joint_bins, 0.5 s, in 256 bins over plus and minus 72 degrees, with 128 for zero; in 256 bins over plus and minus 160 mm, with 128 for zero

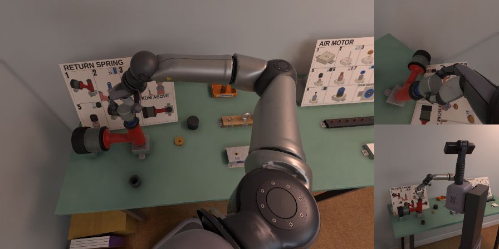R joints 88 60 93 111 81 56 -166, 507 -105 258, 0 0 -100, 77 64 -1, 39, tips 13 15 105, 20 67 106, 5 67 105, -8 36 47. Torso joints 838. Base. Head -37 57. Camera 107 -45 718, 44 -33 -84, -60 -80 0

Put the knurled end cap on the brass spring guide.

124 128 125 128 124 122 128 77 128 127 129 128 129 128 128 128 128 128 128 128 128 128 128 128 128 128
